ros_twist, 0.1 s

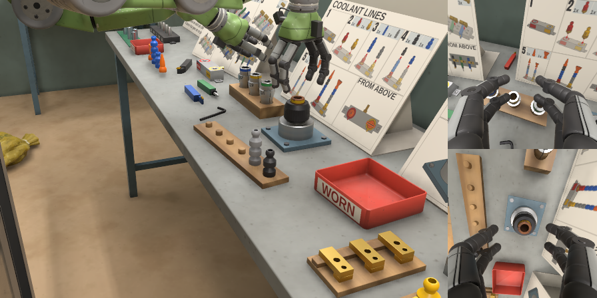R 562 -2 142, 0 0 -100, 97 22 0, 79, tips 18 -48 147, 18 48 147, -18 48 147, -18 -48 147. L 562 218 159, 79 23 -57, 29 -96 0, 42, tips 18 29 146, 18 -29 147, -18 -29 147, -18 29 147. Base. Camera 63 -880 456, 31 84 -43, 94 -35 0

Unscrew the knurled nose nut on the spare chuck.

right_twist: {linear: {x: 0.010, y: 0.010, z: -0.147}, angular: {x: 0.00, y: 0.00, z: 0.00}}
right_gripper: {position: 0.058}
right_thumb: {thumb_x: 0.000, thumb_y: 0.000, thumb_z: 0.000}
right_index: {index_x: 0.000, index_y: 0.000, index_z: 0.000}
right_middle: {middle_x: 0.000, middle_y: 0.000, middle_z: 0.000}
right_ring: {ring_x: 0.000, ring_y: 0.000, ring_z: 0.000}
left_twist: {linear: {x: 0.000, y: 0.000, z: 0.000}, angular: {x: 0.00, y: 0.00, z: 0.00}}
left_gripper: {position: 0.042}
left_thumb: {thumb_x: 0.000, thumb_y: 0.000, thumb_z: 0.000}
left_index: {index_x: 0.000, index_y: 0.000, index_z: 0.000}
left_middle: {middle_x: 0.000, middle_y: 0.000, middle_z: 0.000}
left_ring: {ring_x: 0.000, ring_y: 0.000, ring_z: 0.000}
cmd_vel: {linear: {x: 0.000, y: 0.000}, angular: {z: 0.00}}
